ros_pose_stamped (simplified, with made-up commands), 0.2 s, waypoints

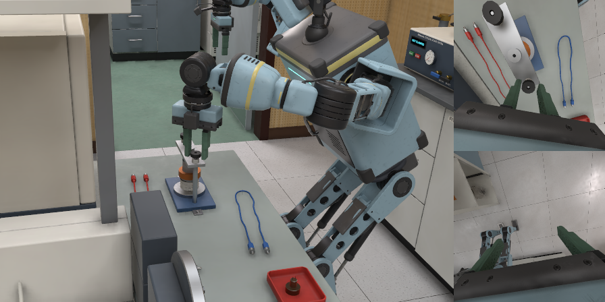R 305 -421 215, 0 0 -100, 0 -100 0, 110. L 586 324 153, 0 0 -100, -80 61 0, 33. Base. Camera 901 1500 716, -29 -86 -42, -95 30 4
right_pose: {position: {x: 0.3050, y: -0.4210, z: 0.2150}, orientation: {x: -1.000, y: 0.001, z: -0.001, w: 0.001}}
right_gripper: {position: 0.1100}
left_pose: {position: {x: 0.5860, y: 0.3241, z: 0.1528}, orientation: {x: -0.444, y: 0.896, z: 0.001, w: 0.003}}
left_gripper: {position: 0.0331}
base: {forward: 0.0000, left: 0.0000, turn_left: 0.000}

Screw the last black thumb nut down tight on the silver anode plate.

right_pose: {position: {x: 0.3050, y: -0.4211, z: 0.2151}, orientation: {x: -1.000, y: 0.001, z: -0.001, w: 0.001}}
left_pose: {position: {x: 0.5859, y: 0.3242, z: 0.1528}, orientation: {x: -0.655, y: 0.756, z: -0.003, w: 0.001}}
base: {forward: -0.0001, left: 0.0001, turn_left: 0.000}
